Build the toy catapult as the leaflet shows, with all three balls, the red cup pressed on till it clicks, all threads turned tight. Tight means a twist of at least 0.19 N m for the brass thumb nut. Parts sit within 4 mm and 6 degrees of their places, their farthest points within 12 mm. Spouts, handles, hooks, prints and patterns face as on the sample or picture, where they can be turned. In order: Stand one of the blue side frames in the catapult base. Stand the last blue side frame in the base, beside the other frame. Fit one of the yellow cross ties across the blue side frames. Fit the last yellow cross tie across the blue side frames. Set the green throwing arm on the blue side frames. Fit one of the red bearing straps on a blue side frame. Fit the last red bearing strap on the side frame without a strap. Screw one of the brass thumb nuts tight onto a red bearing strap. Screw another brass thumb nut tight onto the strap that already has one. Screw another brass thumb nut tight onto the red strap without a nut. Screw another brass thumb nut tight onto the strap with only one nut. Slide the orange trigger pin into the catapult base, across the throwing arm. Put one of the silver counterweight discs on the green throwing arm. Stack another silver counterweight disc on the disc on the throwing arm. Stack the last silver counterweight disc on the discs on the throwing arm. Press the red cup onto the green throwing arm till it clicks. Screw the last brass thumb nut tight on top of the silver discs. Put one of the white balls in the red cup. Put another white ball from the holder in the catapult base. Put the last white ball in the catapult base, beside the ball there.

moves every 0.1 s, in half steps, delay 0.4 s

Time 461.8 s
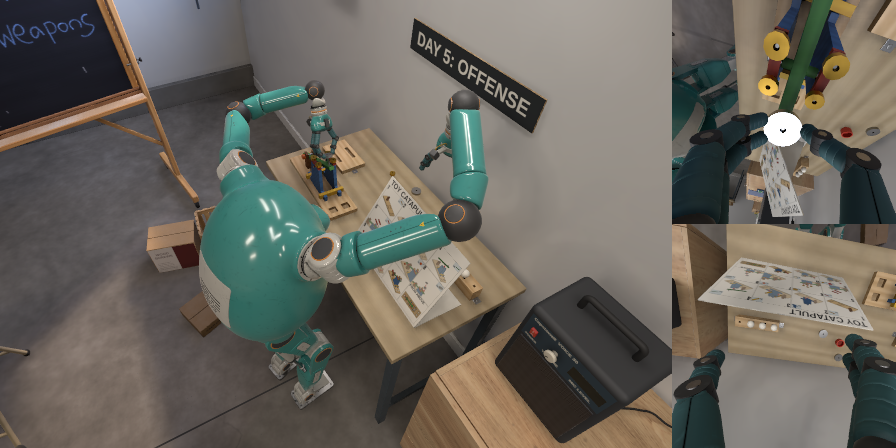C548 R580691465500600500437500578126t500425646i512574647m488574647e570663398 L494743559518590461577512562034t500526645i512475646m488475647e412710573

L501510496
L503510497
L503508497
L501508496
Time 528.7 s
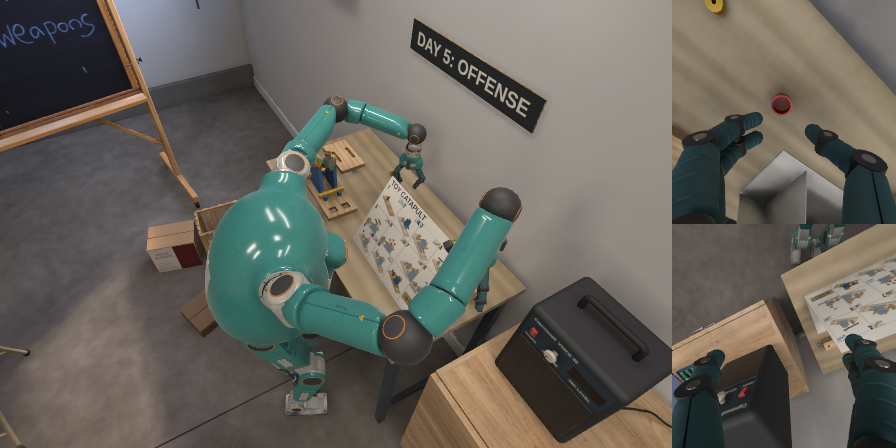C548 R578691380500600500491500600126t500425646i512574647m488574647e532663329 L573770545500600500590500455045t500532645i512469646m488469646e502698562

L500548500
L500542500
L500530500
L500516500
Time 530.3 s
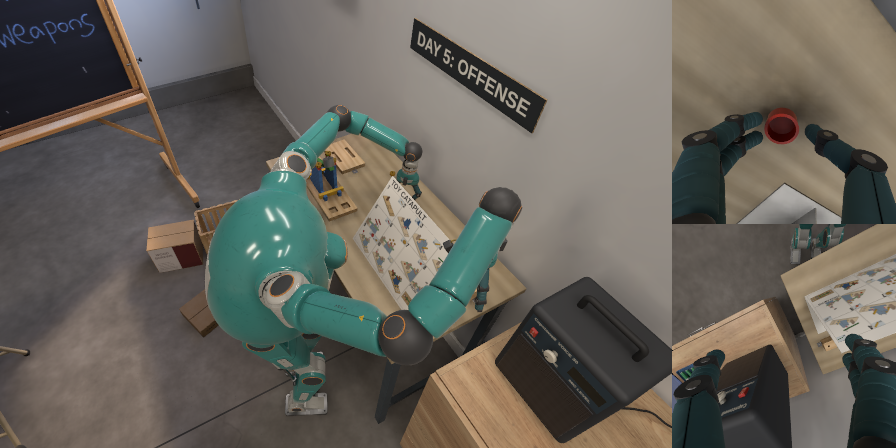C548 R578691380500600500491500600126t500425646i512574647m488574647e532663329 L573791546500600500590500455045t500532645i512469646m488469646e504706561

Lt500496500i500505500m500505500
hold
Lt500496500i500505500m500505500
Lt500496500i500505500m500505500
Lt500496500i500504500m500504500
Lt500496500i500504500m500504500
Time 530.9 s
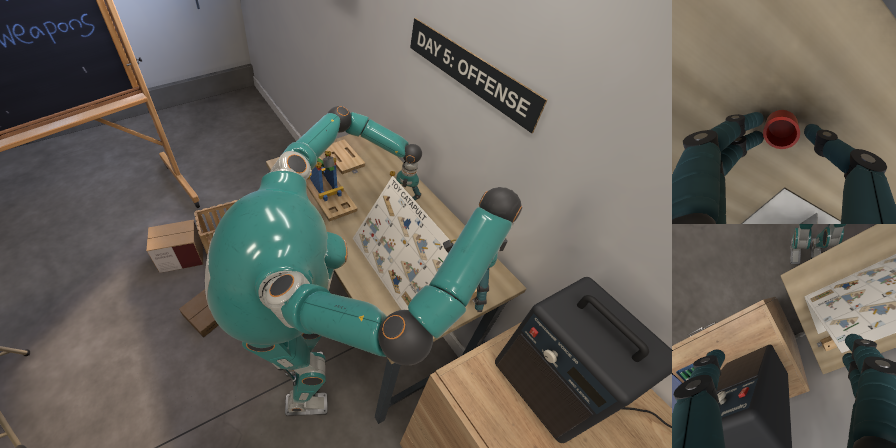C548 R578691380500600500491500600126t500425646i512574647m488574647e532663329 L573792546500600500590500455042t500530645i512471646m488471646e505707561

Lt500501500i500505500m500505500
Lt500498500i500502500m500502500
Lt500492498i500505499m500505499
Lt500486496i500507498m500507498
Lt500486496i500508497m500508497
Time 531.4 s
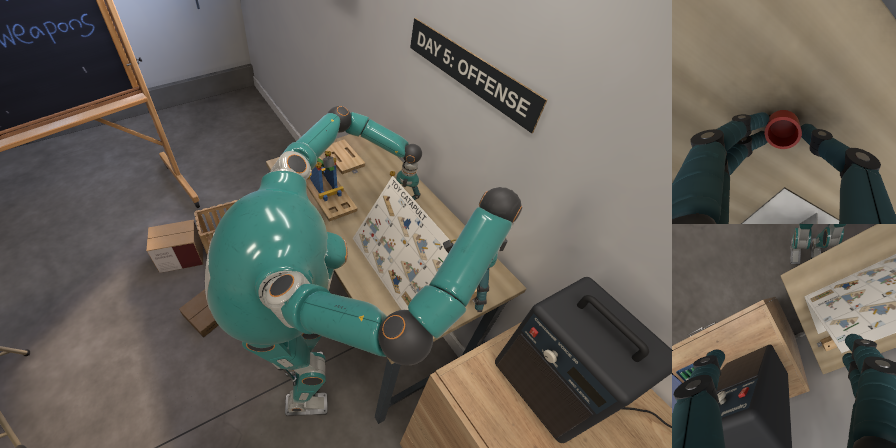C548 R578691380500600500491500600126t500425646i512574647m488574647e532663329 L573792546500600500590500455032t500526645i512477647m488477647e505707561

Lt500486496i500510497m500510497
Li500511497
hold
hold
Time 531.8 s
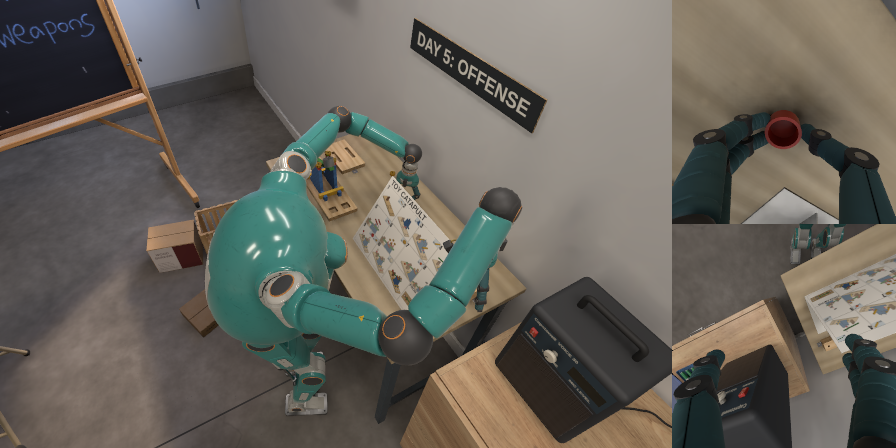C548 R578691380500600500491500600126t500425646i512574647m488574647e532663329 L573792546500600500590500455029t500524645i512478647m488478647e505707561

L500482500
L498464504500498500500
L484450518498490498500
L464450536496482498500
L448458555492474499500
L438470568490466499500
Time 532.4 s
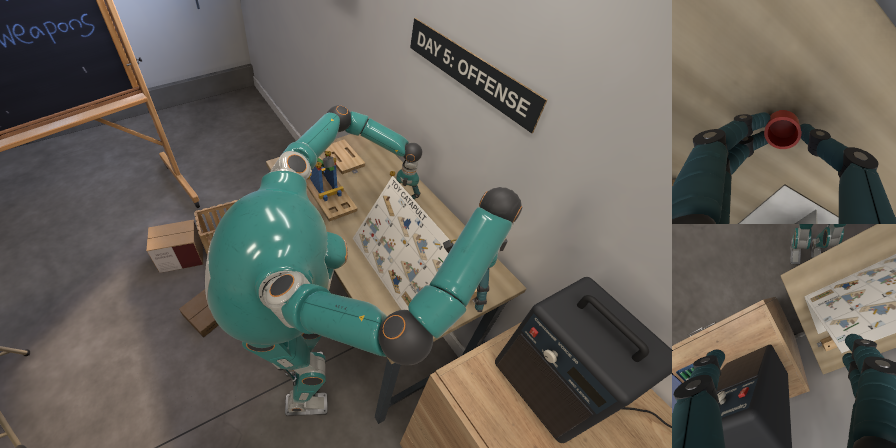C548 R578691380500600500491500600126t500425646i512574647m488574647e532663329 L573789546500600500590500456029t500524645i512478647m488478647e504707561

L436476572490464499500
L434478571490464499500
L434476571490464499500
L436476570490464501500
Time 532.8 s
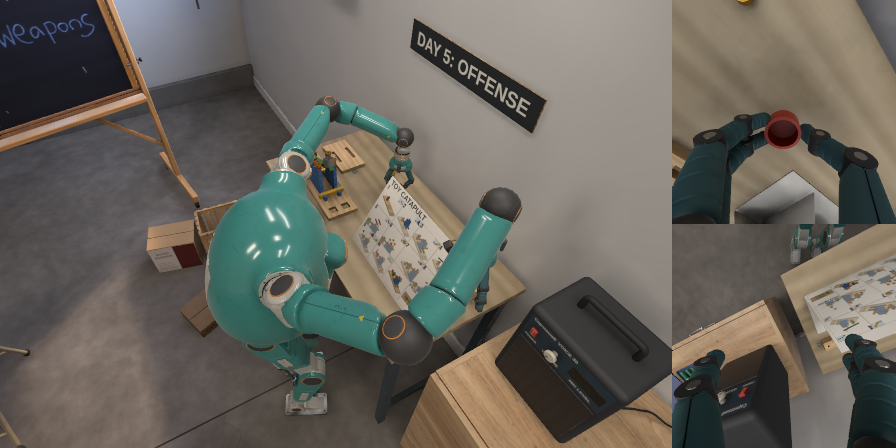C548 R578691380500600500491500600126t500425646i512574647m488574647e532663329 L564780555502600496596497470029t500524645i512478647m488478647e495700566

L434476569490464501500
L434478567490466501500
L431480565490466503500
L427482565490464503500
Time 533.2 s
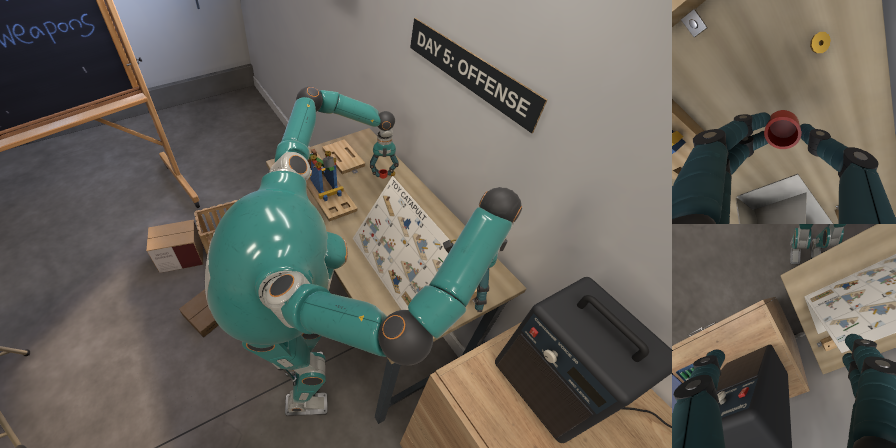C548 R578691380500600500491500600126t500425646i512574647m488574647e532663329 L550774570505599490600495498029t500524645i512478647m488478647e479692569

L425484560490464503500
L424488556490464503500
L420490552489466505500
L418492550487466505500
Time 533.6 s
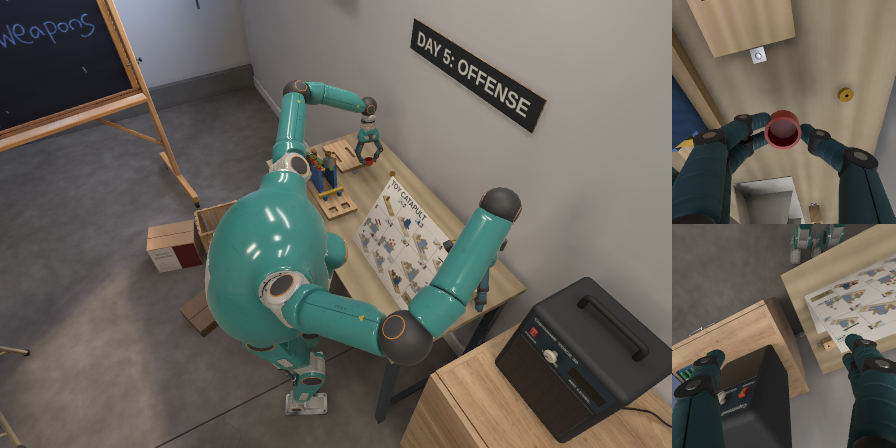C548 R578691380500600500491500600126t500425646i512574647m488574647e532663329 L535770585507598483597497525029t500524645i512478647m488478647e468686568

L417494545487466505500e472492495
L411496543487466505500
L411498539487466507500
L407502538487466509500
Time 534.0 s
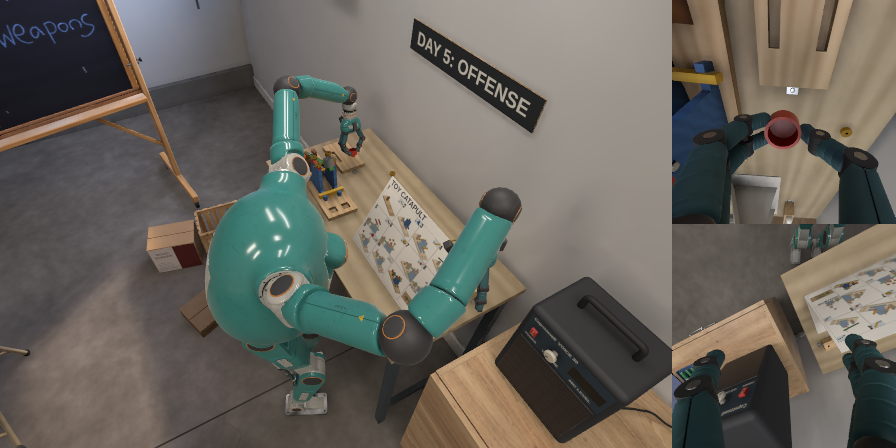C548 R578691380500600500491500600126t500425646i512574647m488574647e532663329 L518767596510597478587502549029t500524645i512478647m488478647e460680566

L410500537487466507500
L408500536487466507500
L406502536487466509500
L408504534487468511500
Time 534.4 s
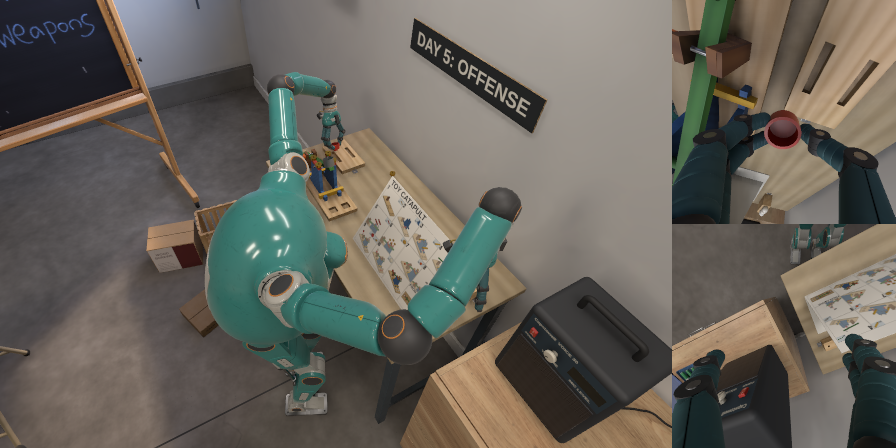C548 R578691380500600500491500600126t500425646i512574647m488574647e532663329 L498766605513595471571511570029t500524645i512478647m488478647e455679565

L419512528487470509500
L434520519489474507500
L463528506493484505500
L488530495
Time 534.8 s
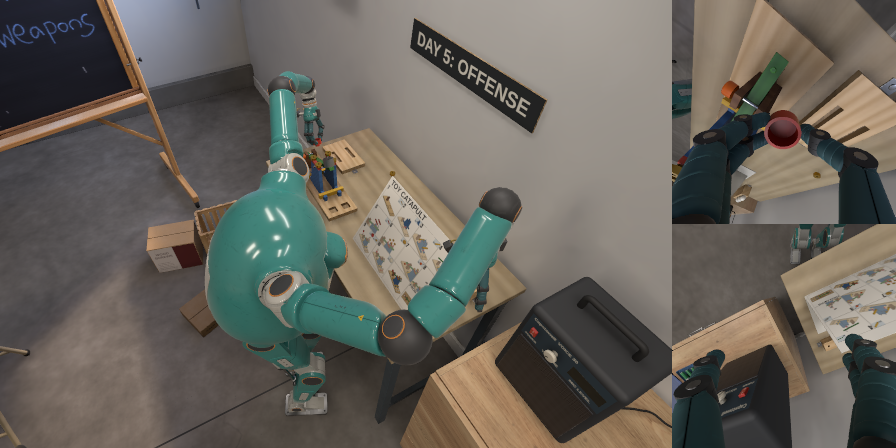C548 R578691380500600500491500600126t500425646i512574647m488574647e532663329 L478766613517592466550522584029t500524645i512478647m488478647e456681566

L501520492
hold
hold
hold
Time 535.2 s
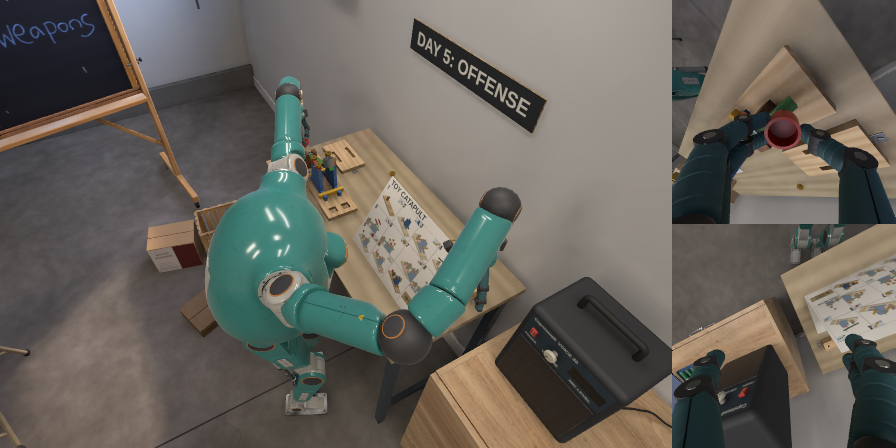C548 R578691380500600500491500600126t500425646i512574647m488574647e532663329 L467771616518591462535530589029t500524645i512478647m488478647e460689569

L498502500500500498500t500480492i500517494m500516494
L496502500498500496500t500472487i500523491m500523491
L496504500t500471487
L500504498i500523491
L502506496
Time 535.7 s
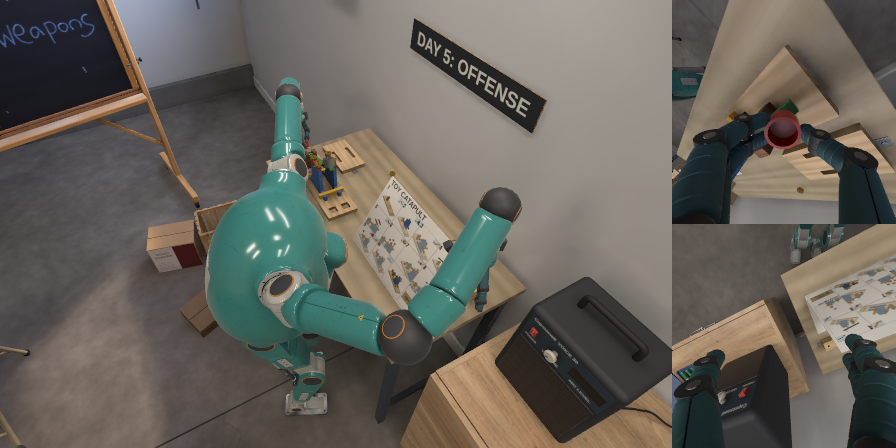C548 R578691380500600500491500600126t500425646i512574647m488574647e532663329 L467773615518591462535530589029t500524645i512478647m488478647e460689569

L502510496
L502514496
L503514494
L503512494
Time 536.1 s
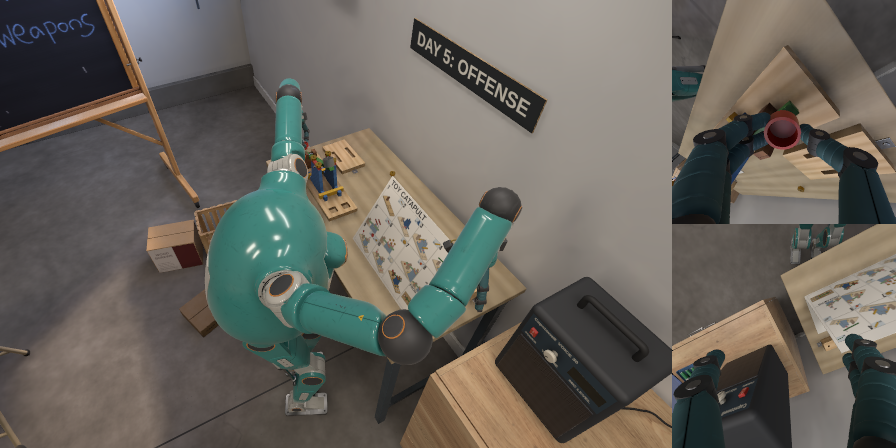C548 R578691380500600500491500600126t500425646i512574647m488574647e532663329 L466773615519590462536530588027t500523645i512478646m488478646e461690569

L502510496
L500508498
L500504498
hold
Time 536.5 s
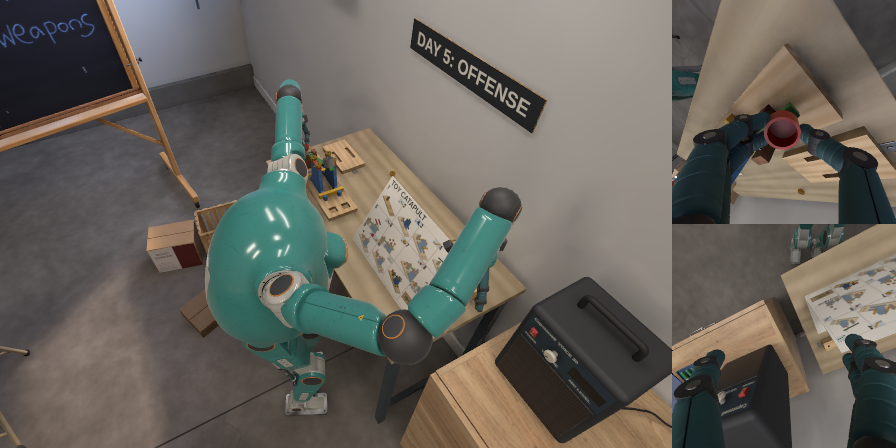C548 R578691380500600500491500600126t500425646i512574647m488574647e532663329 L467776614519590462536530588027t500523645i512478646m488478646e461691569

hold
L502508498
L502512496
L503516494
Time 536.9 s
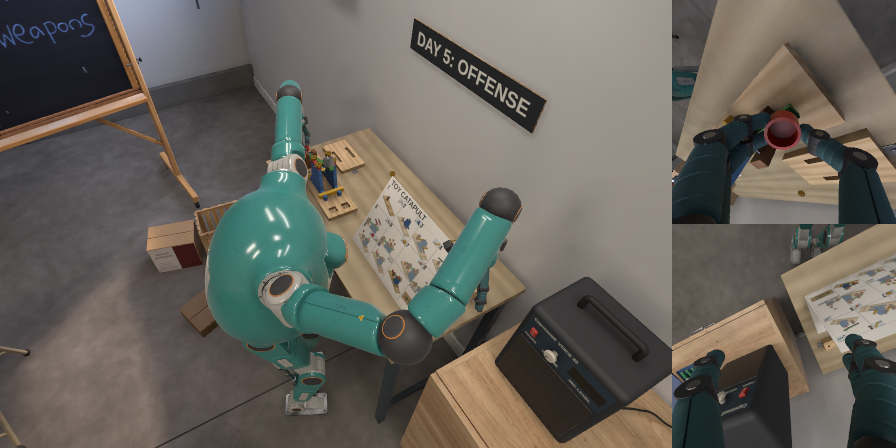C548 R578691380500600500491500600126t500425646i512574647m488574647e532663329 L467777613519590462536530588027t500523645i512478646m488478646e461691569

L503518494
hold
hold
L503516494
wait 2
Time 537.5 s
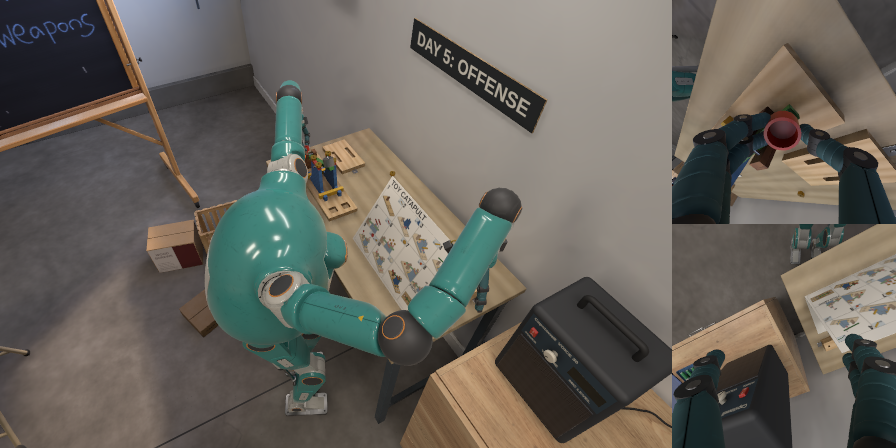C548 R578691380500600500491500600126t500425646i512574647m488574647e532663329 L467778613520590462536529589027t500523645i512478646m488478646e461691570

L502510496
L502504498
L500498500
L500494502
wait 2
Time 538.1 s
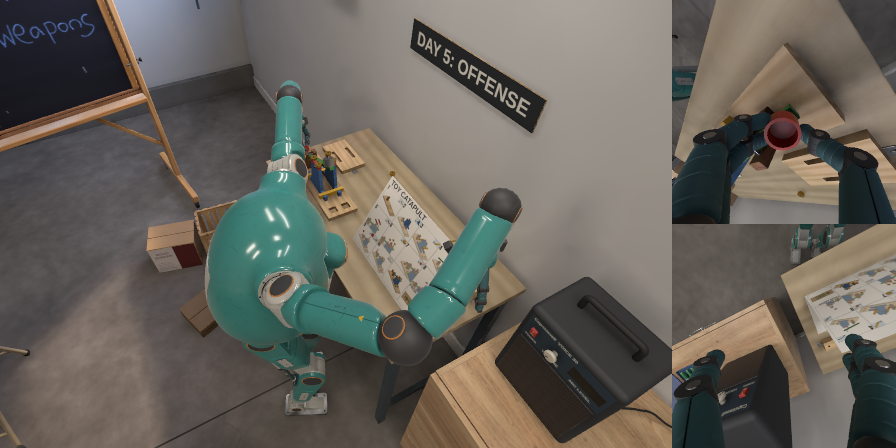C548 R578692380500600500491500600126t500425646i512574647m488574647e532663329 L467778613519590462536529589027t500523645i512478646m488478646e461691569

L500498500
hold
Lt500479492i500518494m500517494
Lt500493498i500506499m500506499
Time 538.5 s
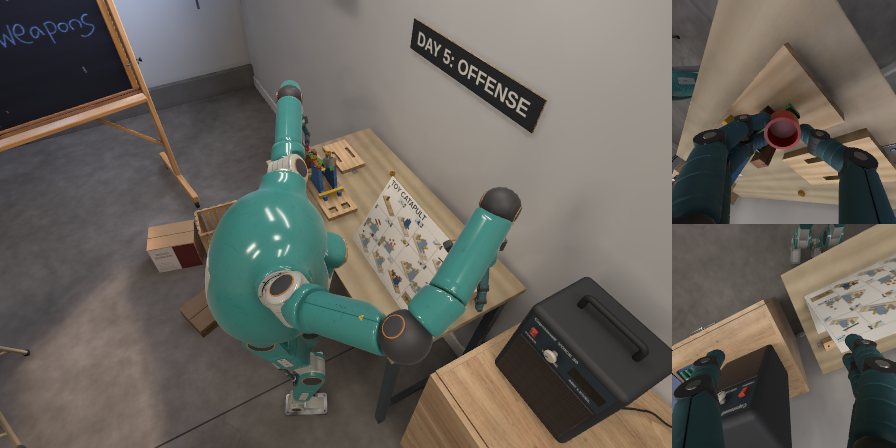C548 R578691380500600500491500600126t500425646i512574647m488574647e532663329 L467777614519590461536530588027t500523645i512478646m488478646e461691569

L500496502t500501500i500499500m500499500
L500496502t500502500i500498500m500498500
L500494502t500503500i500497500m500497500
L497484508m500497500
L497474510i500498500
L513468507502500502500
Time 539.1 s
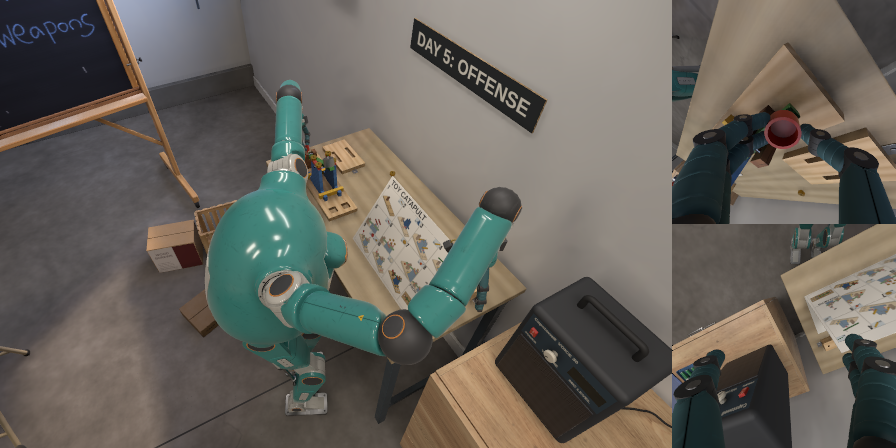C548 R578691380500600500491500600126t500425646i512574647m488574647e532663329 L467777614519590462536530588030t500524645i512477647m488477647e461691569

L536466500504500502500i500498500
L562472486506498505500t500501500m500499500
L583480479509498507500
L597486474511498507500t500501500m500499500
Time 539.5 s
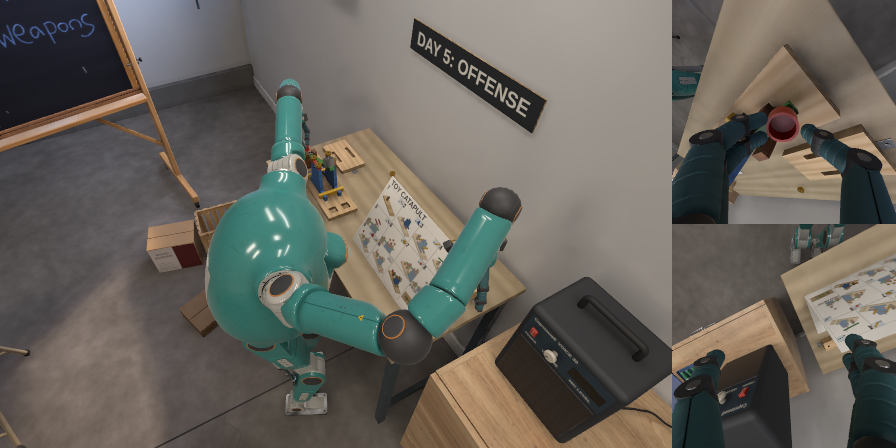C548 R578691380500600500491500600126t500425646i512574647m488574647e532663329 L467774615519590462536530588036t500527645i512474647m488474647e461690569

L601492473511496507500t500501500
L603500473511496507500
L603508473511496507500
L601516473511496507500
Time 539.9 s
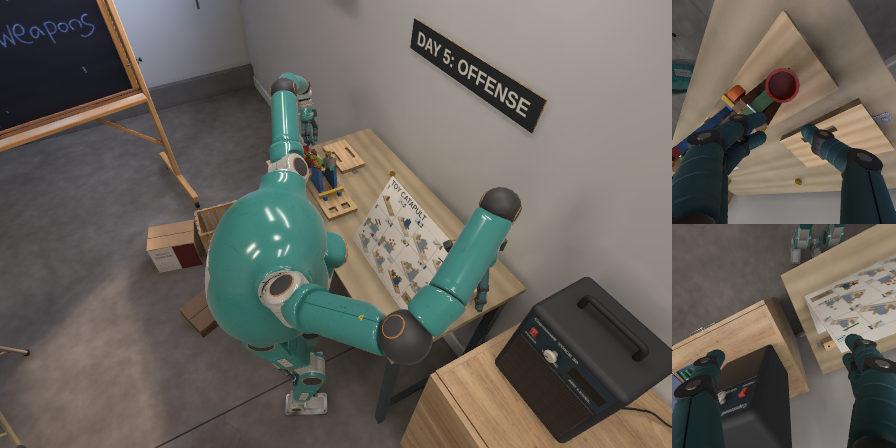C548 R578691380500600500491500600126t500425646i512574647m488574647e532663330 L479768613517593466534527590038t500528645i512472647m488473647e457682566

L601520473512496505500
L599522472510496505500
L599522472509496507500
L599522472511494507500
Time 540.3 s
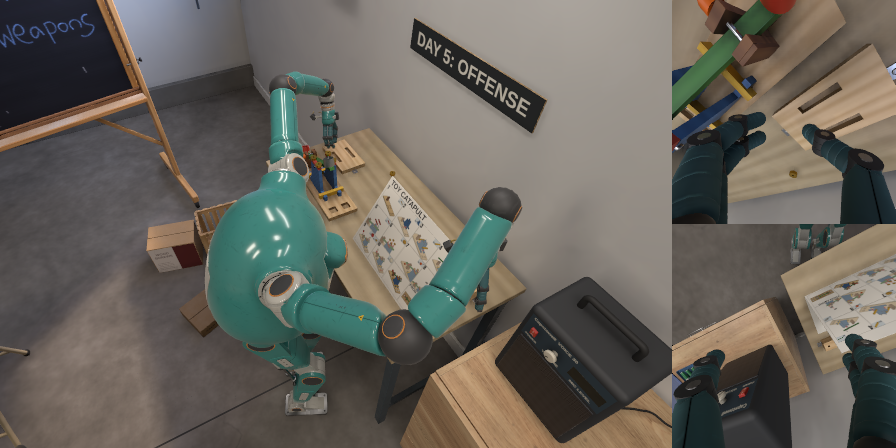C548 R578691380500600500491500600126t500425646i512574647m488574647e532663329 L501767607512596475530520593039t500529645i512472647m488472647e457679566

L599520472512494505500
L601520473512496505500
L601522473513496505500
L601522473513496505500
